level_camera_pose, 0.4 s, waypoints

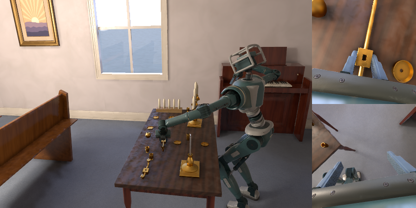R 751 649 2367, -32 91 27, 64 0 77, 110. L 29 913 1677, 3 87 49, 100 -1 -5, 34. Base. Camera 930, -1 34 94, 100 3 0
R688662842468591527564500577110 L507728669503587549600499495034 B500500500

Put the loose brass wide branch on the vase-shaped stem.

L507728669501587550600499500000
